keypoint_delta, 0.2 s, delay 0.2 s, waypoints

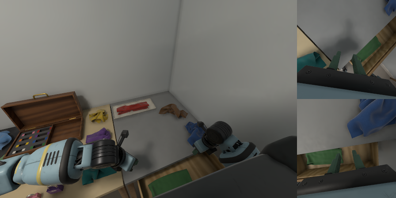R 264 577 302, -8 99 15, 91 1 41, 36. L -76 532 239, 30 90 32, 84 -9 -54, 36. Base. Head -17 37. Camera 1458, 0 60 80, 100 0 0

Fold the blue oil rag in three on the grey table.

R503502520502500497502501496 L448489530523482510538474529 B500500500
